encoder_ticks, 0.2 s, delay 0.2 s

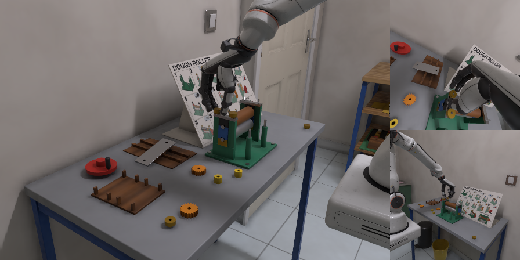R joints -8 -6 127 -39 33 38, 565 38 170, -1 -1 -100, 97 -26 0, 28, tips 21 41 177, 34 91 178, 9 91 178, -14 57 94, -30 56 85. Torso joints 483. Base. Camera 52 882 496, 54 -76 -38, -81 -58 1
1955,1983,3489,1601,2420,2484,28,21,41,177,34,91,178,9,91,178,-14,57,94,-30,56,85,483,0,0,2048

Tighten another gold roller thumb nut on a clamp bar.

2025,1975,3496,1958,2336,1996,28,21,42,177,34,91,178,9,91,178,-14,57,93,-30,56,84,483,0,0,2048
